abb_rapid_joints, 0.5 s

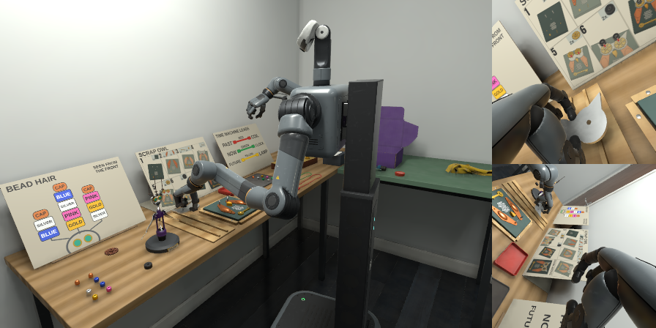R joints 0 73 21 132 93 -68 -37, 497 -293 1156, 41 -8 -91, 37 93 9, 14, tips 18 25 107, 26 68 109, 6 43 75, -13 40 66. L joints -6 30 -15 115 10 -64 28, 517 281 855, 4 -1 -100, -100 -3 -4, 11, tips 17 -26 108, 25 -64 109, 6 -44 65, -13 -41 58. Torso joints 710. Base. Camera -272 1169 1378, 47 -84 -28, -88 -48 -4
T_ROB_R: MoveAbsJ [-0.4,73.4,21.1,132.1,93.4,-68.4,-36.6], vmax, fine, tool0;
T_ROB_R: g_MoveTo 14.5;
T_ROB_R: Set_thumb [17.6,24.6,107.5];
T_ROB_R: Set_index [25.9,67.9,108.6];
T_ROB_R: Set_middle [5.6,43.3,74.7];
T_ROB_R: Set_ring [-13.1,40.2,66.5];
T_ROB_L: MoveAbsJ [-6.3,30.0,-15.0,115.5,10.4,-63.6,28.0], vmax, fine, tool0;
T_ROB_L: g_MoveTo 11.3;
T_ROB_L: Set_thumb [16.5,-26.1,107.8];
T_ROB_L: Set_index [25.5,-63.8,109.2];
T_ROB_L: Set_middle [5.6,-43.9,64.9];
T_ROB_L: Set_ring [-13.4,-41.4,58.1];
Set_torso [710.1];
Set_base [0.0,0.0,0.0];

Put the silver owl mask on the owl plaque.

T_ROB_R: g_MoveTo 14.7;
T_ROB_R: Set_thumb [17.6,24.4,107.5];
T_ROB_R: Set_index [26.4,67.7,108.5];
T_ROB_R: Set_middle [5.6,43.7,74.3];
T_ROB_R: Set_ring [-13.2,40.2,66.0];
T_ROB_L: MoveAbsJ [-5.0,22.9,-27.5,124.7,-4.8,-76.7,37.3], vmax, fine, tool0;
T_ROB_L: g_MoveTo 0.0;
T_ROB_L: Set_thumb [18.2,-33.0,105.0];
T_ROB_L: Set_index [24.5,-54.5,105.2];
T_ROB_L: Set_middle [5.6,-45.0,63.1];
T_ROB_L: Set_ring [-13.3,-41.9,57.0];
